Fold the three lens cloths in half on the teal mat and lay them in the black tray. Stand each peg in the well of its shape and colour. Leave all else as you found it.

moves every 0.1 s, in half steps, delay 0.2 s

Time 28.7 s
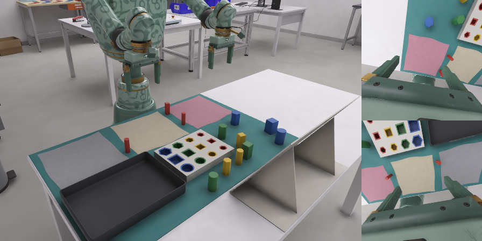C529 R470590480500600499425500434110e442563541 L547590543501600500425501434110e539553612

hold
B499503500
B496512500
B492522500
R503496507 L503498507 B489531500
B488536500
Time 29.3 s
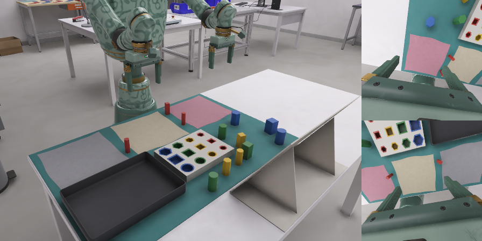C529 R471590482500600500425500434110e443563543 L548590545501600501425501434110e540553614

B487538499
B488535499
B490529500
B493520500
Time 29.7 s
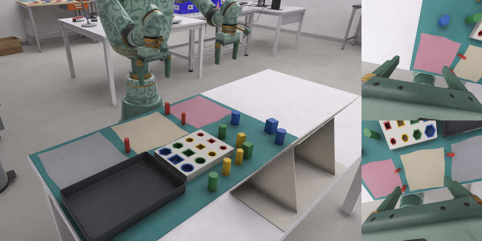C529 R480590497500600499425500434110e450563556 L556590560501600500425501434110e548553628

B496510500
hold
hold
hold
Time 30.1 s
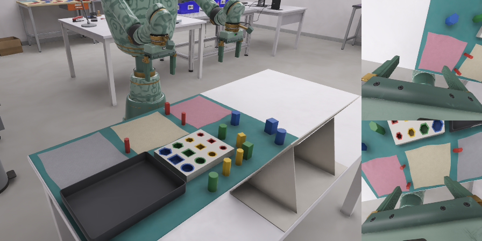C529 R483590504500600499425500434110e455563564 L560590567500600500425500434110e552553636

hold
hold
R498508501e512502508 L498506501e512498503
R497520499e520512511 L497520499e527500506
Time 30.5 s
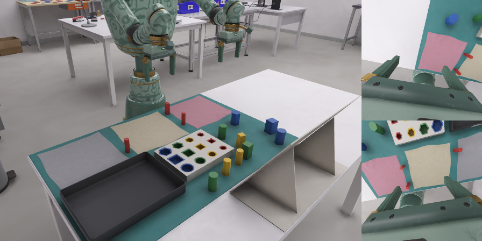C529 R483590503500600499425500434110e455563565 L560590567501600500425500434110e552553636

R501534502e517530508 L500534500e534508507
R503546501e502546499 L503546501e533518505
R500556500e486558493 L500554500e528524505
R497552499e488556492 L500552500e523526503
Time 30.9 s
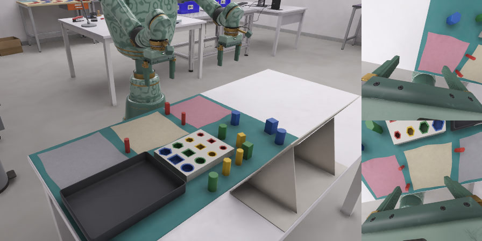C529 R483595503500600500425500434110e457566566 L560596566501600500425501434110e556553637

R498546501e496550495 L500544500e521528502
R501544502501500502500e500546496 L498540501e520528500
R500548500e500546496 L501538502e520528500
R499550498503500501500e502546495 L500540500e519528498
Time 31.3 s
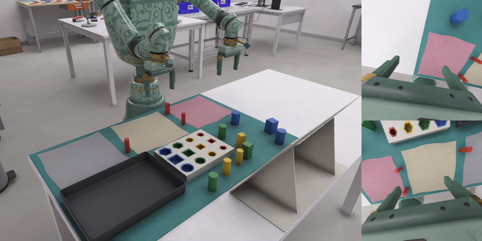C529 R483606503500600500425500434110e455578565 L560607566501600500425501434110e562559638

R498550501503500501500e505546498 L500538500e519528498
R498552501503500503500e504546498 L501540502e519528498
R501552502e503546497 L498538501e519526498
R500556500503500503500e500548496 L498540501e521524497
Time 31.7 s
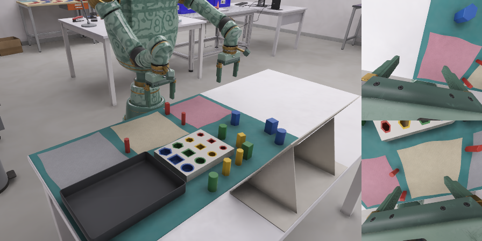C529 R483617503499600501425500434110e456588564 L560616566501600500425501434110e566565638

R500554500e504548498 L500538500e523522497
R500544500503500501500e519540505 L500530500e524518496
R499526503e526526508 L501516502e523506497
R499508503 L499502503e514494498
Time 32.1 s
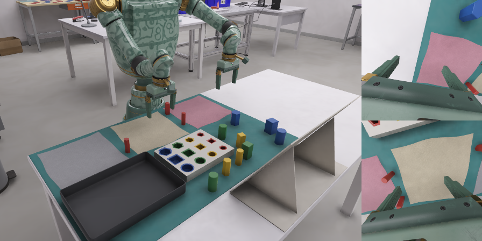C529 R483629503497600503425500434110e456598563 L560624566501600500425501434110e570571637

Le504492498
hold
hold
R500502500
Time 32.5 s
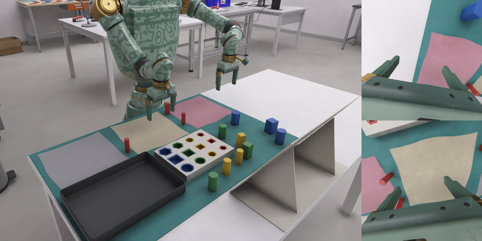C529 R483631503497600504425500434110e460601565 L560625567501600500425500434110e573570637

R503500501500498500500 L500502500500502500500
R505498502500494500500 L499502498500506500500
R510496502500486500493 L499502494500512500493
R517494504500480500500 L500504491500520500500
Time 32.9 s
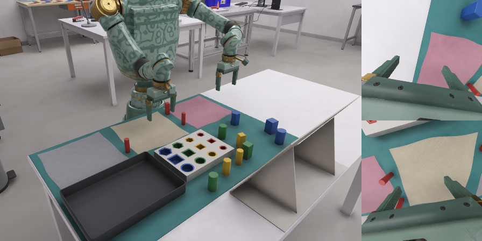C529 R483631503497600504426500433110e459601564 L560625566500600500424500435110e573571637

R524492505499474498492 L500506489500526500488
R526492504499470498500e501498497 L497506488500530500500
R527492506499470498495e498500495 L498506486500530500495
R527492506499470498500e503498497 L498506486500530500500
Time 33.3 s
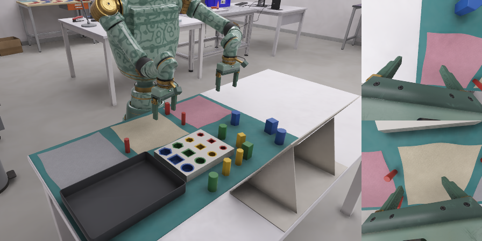C529 R487630504496600503438500422098e461600565 L560626564500600500415500448098e572571635

R527492506499470498494 L499508487500530500494
R527492506498470496500 L501506487498530501500
R527490506498468496495 L500506485498532501495
R526490504499468498500 L498506486499532498500
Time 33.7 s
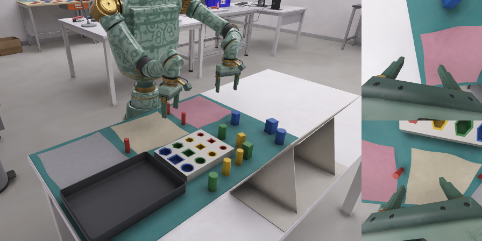C529 R493628505497600502457500410087e462599564 L560628561500600501405500468087e570573633

R528492503499470498495 L499508487499530498495
R527492506499470498500 L499506487500530500500
R527492508499470498495 L499506487500530500494
R527492508499470498500 L499506487500530500500
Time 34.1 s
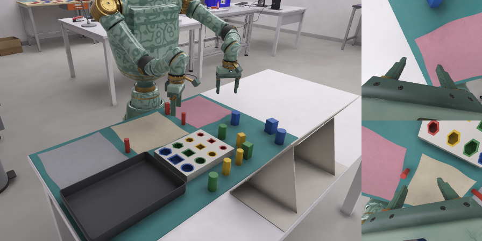C529 R499627506498600500479500402077e464598563 L560630558500600500400500491077e568574630

R527494508499470498494 L499508487500530500495
R528500509499468498500 L499508487498530501500
R530504513499468498494 L499510487498530501494
R531508517499470498500e493502490 L498512490499530498500
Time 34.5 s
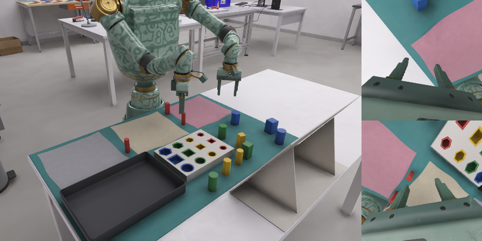C529 R505626507499600500502500400066e466596563 L560631555500600501401500514066e566575627

R534510518499470498495e487504481 L500512489499532498495
R531512517502470499500e490502482 L500512489500532500500
R531512517502470499494e494500487 L500512489500530500494
R532512519499470498500e497498488 L500512491499530498500
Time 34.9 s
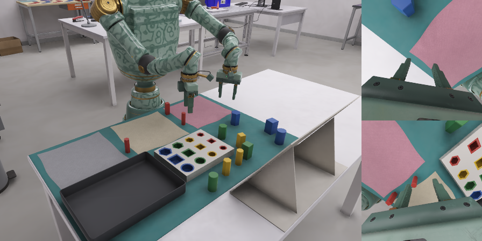C529 R512628511499600499525499403055e465596562 L559634553500600500407500536055e564576625

R530512519499468498494e498498490 L498512490497530499494
R530512519500468500500e500496491 L497512488498530501500
R530520518500472500497e501496493 L500516489500530500497
R525530513501474497500e498498496 L500520491500526500500
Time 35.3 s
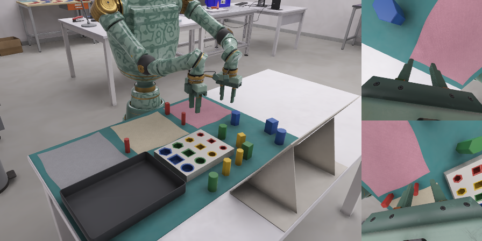C529 R519631515499600499547500412043e464595559 L559637550500600500417500556043e562577623

R516542511501478497500e498502501 L498526496500522500500
R507552506499482498500e497504508 L499530498499518498500
R502554504500488500500e499506512 L497528499499512498500
R501542502500492500500 L497520499500508500500
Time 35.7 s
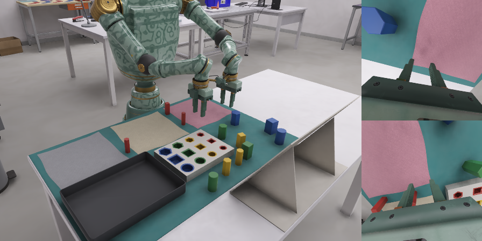C529 R524638517500600500562500421040e465595558 L559642549500600501429499571040e559578620

R501526502499494498500 L500514500500506500500
R500510500 L500506500
hold
R498500501
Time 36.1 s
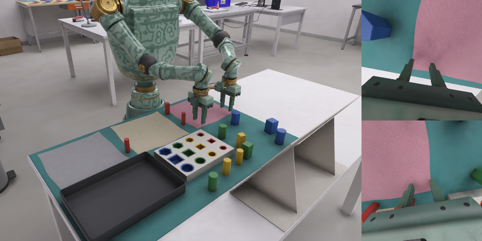C529 R524646517500600500567500425040e465595559 L559646548500600501434500575040e557580619

hold
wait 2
R498498501 L499498503
hold
hold
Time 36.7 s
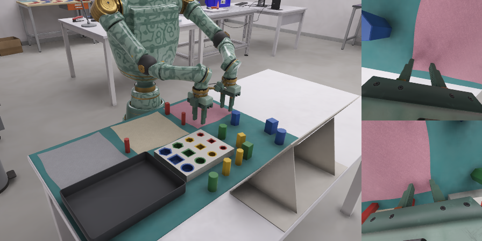C529 R524646517500600499567499425040e465596560 L559646548500600500434500575040e557580620

R499498498
hold
hold
R499502503 L500502500
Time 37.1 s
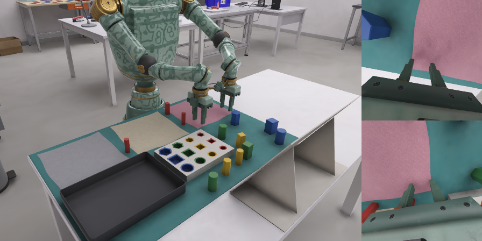C529 R524646517500600499566499425040e465596560 L559646549500600500434500575040e557580620

R499506503 L499506503
R496512502 L499512503
R496516502 L500516504
R496516502 L499514503
R498510501 L501510502
